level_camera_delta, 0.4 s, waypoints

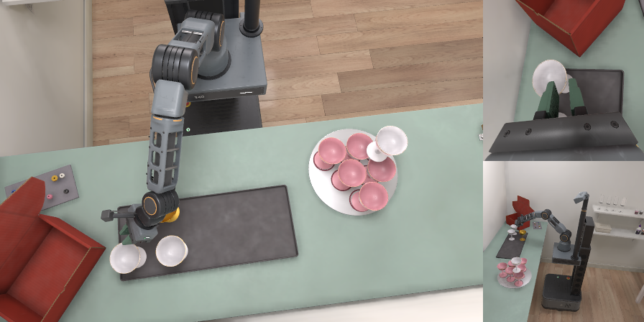R -318 1007 51, -61 67 -42, -37 23 90, 20. Base. Camera 1165, 0 96 26, 100 0 0

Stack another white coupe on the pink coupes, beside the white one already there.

R469534479500499500500 B500500500
